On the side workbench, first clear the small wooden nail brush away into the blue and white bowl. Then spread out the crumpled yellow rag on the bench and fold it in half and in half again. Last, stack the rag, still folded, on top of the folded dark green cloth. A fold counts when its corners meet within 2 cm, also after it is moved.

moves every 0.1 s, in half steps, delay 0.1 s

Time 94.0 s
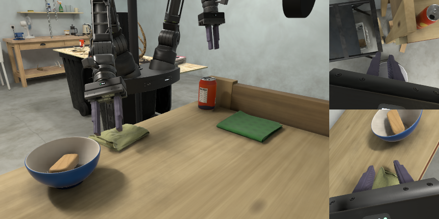C521 R462574399517567428403525500050e439475513 L555537533511597476409500459019e520458628

R490494514502496482500
R490494512502496482500
R494494512502496482500
R492494512502496482500
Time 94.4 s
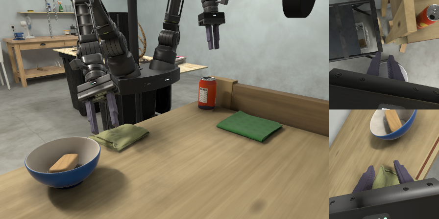C521 R460573402528565429408538498050e421477513 L555537533511597476409500459019e520458628

R492496514504494480500
R488492514502496478500
R486490512502496476500
R486492516502494472500
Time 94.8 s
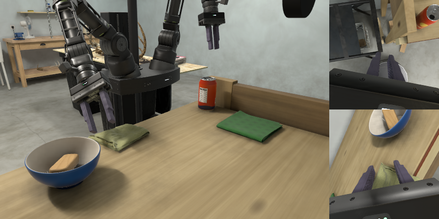C521 R458573404540561431414551496050e404483515 L555537533511597476409500459019e520458628

R478492520501494466500
R472492524501494462500e375634542
R470494527503492462500e393648548
R470500527503492462500
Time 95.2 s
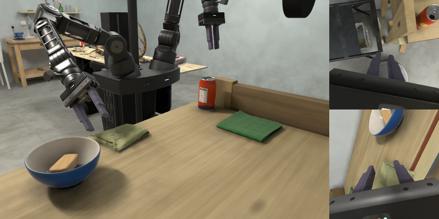C521 R452572409556550435430571494050e379503521 L555537533511597476409500459019e520458628

R472504528503494460500
R473504530503494462500
R473504530501492462500
R472504528501492462500
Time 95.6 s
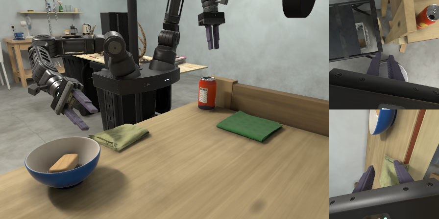C521 R446573415572534439453588494050e365533532 L555536533511597476409500459019e520458628

R472506528503492462500
R476514526503492462500
R480526522503494464500
R486538516503494464500
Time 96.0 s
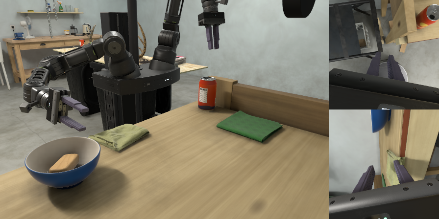C521 R439575420582512443481598494050e366558541 L555536533511597476409500459019e520458628

R490546512503494466500
R494540508504494474500
R496528504502496484500
R498514504500498492500
